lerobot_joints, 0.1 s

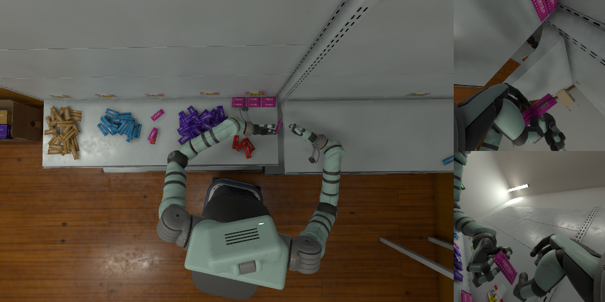R joints 34 34 -2 100 132 -62 -50, 555 -131 201, 34 79 -51, 13 49 86, 22, tips 13 15 90, 13 63 92, 5 36 62. L joints 55 27 -39 89 121 -48 143, 545 -90 177, 17 -86 47, 13 50 86, 12, tips 15 -22 91, 15 -55 92, 5 -37 55. Torso joints 151. Base. Camera 365 87 1174, 4 2 -100, 21 -98 -1
{"right_j1.pos": 34.4, "right_j2.pos": 34.1, "right_j3.pos": -1.8, "right_j4.pos": 99.8, "right_j5.pos": 132.0, "right_j6.pos": -61.6, "right_j7.pos": -49.9, "right_grip.pos": 27, "right_thumb_x.pos": 13.3, "right_thumb_y.pos": 15.2, "right_thumb_z.pos": 90.3, "right_index_x.pos": 13.4, "right_index_y.pos": 63.4, "right_index_z.pos": 91.6, "right_middle_x.pos": 5.1, "right_middle_y.pos": 36.4, "right_middle_z.pos": 61.9, "left_j1.pos": 54.8, "left_j2.pos": 27.1, "left_j3.pos": -39.0, "left_j4.pos": 89.4, "left_j5.pos": 120.7, "left_j6.pos": -47.7, "left_j7.pos": 142.9, "left_grip.pos": 15, "left_thumb_x.pos": 14.7, "left_thumb_y.pos": -22.0, "left_thumb_z.pos": 90.6, "left_index_x.pos": 15.0, "left_index_y.pos": -55.2, "left_index_z.pos": 91.9, "left_middle_x.pos": 5.3, "left_middle_y.pos": -37.5, "left_middle_z.pos": 55.5, "t1.pos": 151.4, "forward.pos": 0.0, "left.pos": 0.0, "turn_left.pos": 0.0}

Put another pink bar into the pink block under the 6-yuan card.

{"right_j1.pos": 35.1, "right_j2.pos": 34.1, "right_j3.pos": -2.0, "right_j4.pos": 98.7, "right_j5.pos": 133.3, "right_j6.pos": -62.8, "right_j7.pos": -50.0, "right_grip.pos": 28, "right_thumb_x.pos": 13.2, "right_thumb_y.pos": 15.0, "right_thumb_z.pos": 90.4, "right_index_x.pos": 12.8, "right_index_y.pos": 63.2, "right_index_z.pos": 91.1, "right_middle_x.pos": 5.1, "right_middle_y.pos": 36.4, "right_middle_z.pos": 62.0, "left_j1.pos": 54.8, "left_j2.pos": 27.1, "left_j3.pos": -39.0, "left_j4.pos": 89.4, "left_j5.pos": 120.7, "left_j6.pos": -47.7, "left_j7.pos": 143.0, "left_grip.pos": 11, "left_thumb_x.pos": 14.6, "left_thumb_y.pos": -23.1, "left_thumb_z.pos": 89.6, "left_index_x.pos": 15.4, "left_index_y.pos": -52.1, "left_index_z.pos": 90.8, "left_middle_x.pos": 5.3, "left_middle_y.pos": -37.5, "left_middle_z.pos": 55.6, "t1.pos": 151.4, "forward.pos": 0.0, "left.pos": 0.2, "turn_left.pos": 0.0}
